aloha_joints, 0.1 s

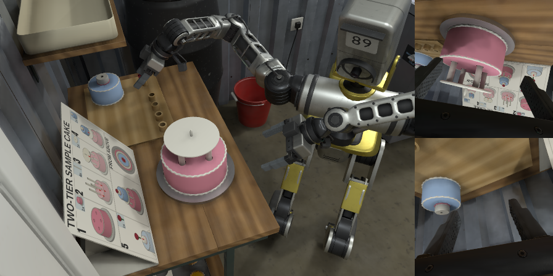R joints 70 131 -48 110 -99 83 -132, 197 -654 201, 28 -59 -76, 90 43 0, 68. L joints 146 5 -113 117 -80 11 -130, 301 -180 156, 20 -75 -63, 96 29 -4, 110. Torso joints 246. Base. Camera 930 -42 862, -62 -32 -72, -42 91 -4
[2.548, 0.084, -1.978, 2.040, -1.404, 0.200, -2.271, 1.00, 1.228, 2.293, -0.840, 1.926, -1.725, 1.446, -2.298, 0.62, 0.246, 0.000, 0.000, 0.000]

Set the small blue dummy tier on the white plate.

[2.544, 0.086, -1.974, 2.038, -1.400, 0.205, -2.277, 1.00, 1.266, 2.312, -0.929, 1.790, -1.767, 1.366, -2.418, 0.62, 0.245, 0.000, 0.000, 0.000]
